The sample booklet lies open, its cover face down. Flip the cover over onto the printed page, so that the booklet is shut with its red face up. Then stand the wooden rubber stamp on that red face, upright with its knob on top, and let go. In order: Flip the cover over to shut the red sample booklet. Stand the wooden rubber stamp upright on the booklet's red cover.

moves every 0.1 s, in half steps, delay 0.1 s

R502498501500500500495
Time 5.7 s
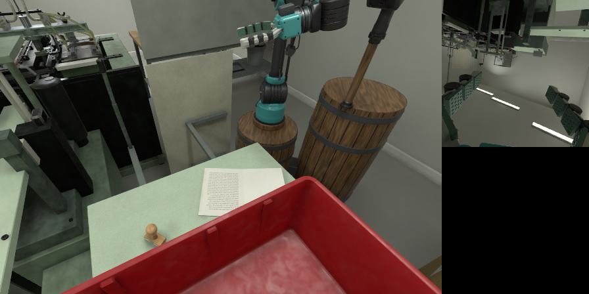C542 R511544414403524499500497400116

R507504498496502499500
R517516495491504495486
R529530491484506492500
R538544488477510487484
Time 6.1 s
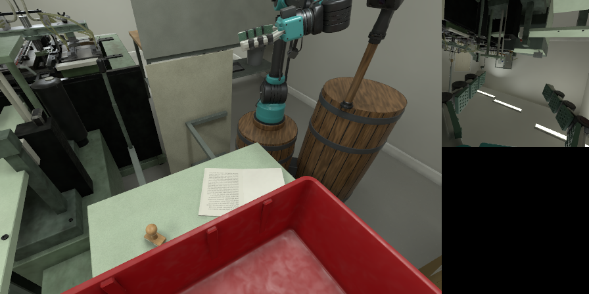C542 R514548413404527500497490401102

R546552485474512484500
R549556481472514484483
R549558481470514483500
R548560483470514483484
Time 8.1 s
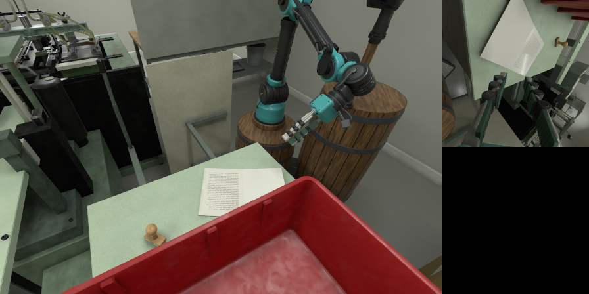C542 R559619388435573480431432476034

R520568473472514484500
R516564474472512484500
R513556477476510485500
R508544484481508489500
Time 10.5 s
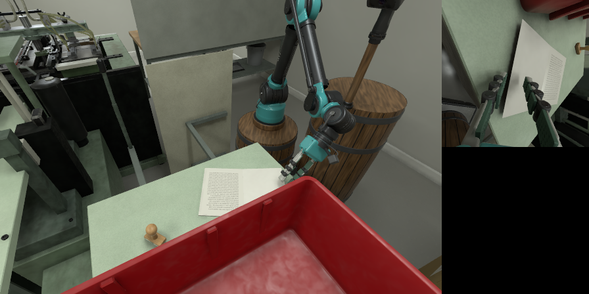C542 R556649371443576467419441504034

R480502497
R487484502
R493466502
R487446502
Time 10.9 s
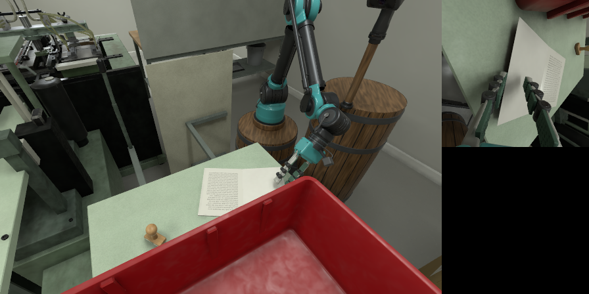C542 R553646370444576467419441504034

R476432502499500497500
R460424505497498486500
R447422506492496476500
R432432507487496472500
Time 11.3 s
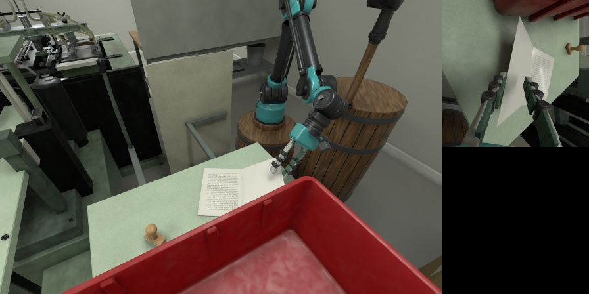C542 R546633371450579466415448504034

R425446507485494469500
R425460507484494467500
R429470509484496469500
R433478508485498469500
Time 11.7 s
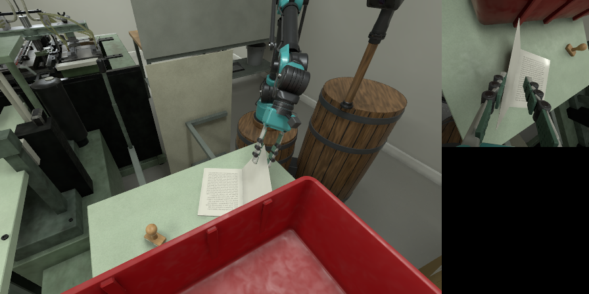C542 R529622372472585455404471505034

R436486507486498467500
R432496505489498466500
R430504505491500467500
R430514505495500466500
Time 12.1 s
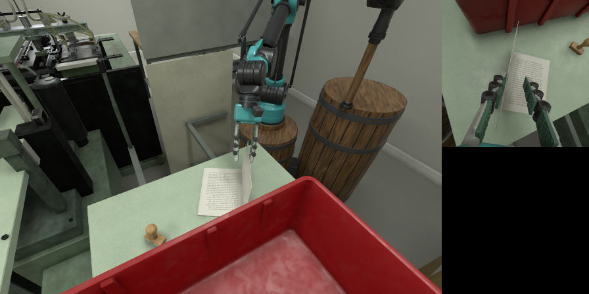C542 R514620373495585447400497505034

R428524506499500466500
R424538505502500465500
R422550504505500468500
R428564504506498470500
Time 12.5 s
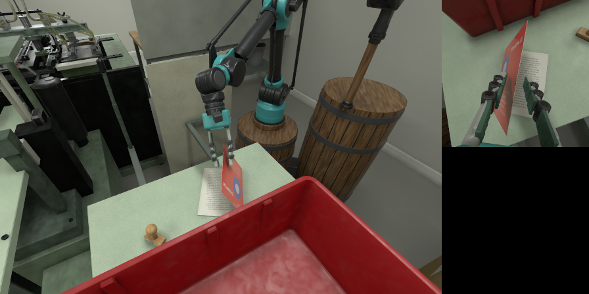C542 R495629374520582447404527505034

R437572503506498472500
R453572502504498482500
R469566504503500492500
R484550503
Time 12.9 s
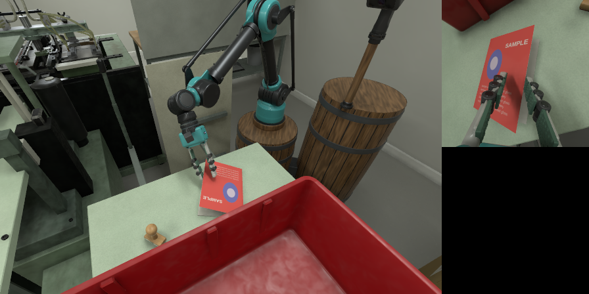C542 R484645375533580449409540505034

R493534502
R491516501502500501500
R482500502
R482494502
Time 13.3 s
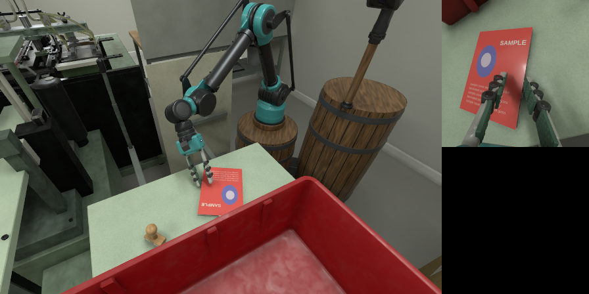C542 R481651375533580450409541505034

R487492502
R493492502
hold
hold
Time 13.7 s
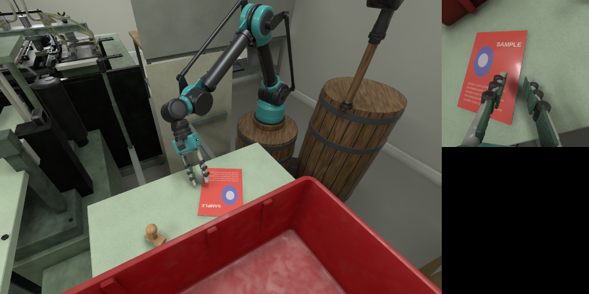C542 R479650375533580450409541505034

R494482492499502504500
R485466478497504509507
R472454460495506515500
R462446446495508520520
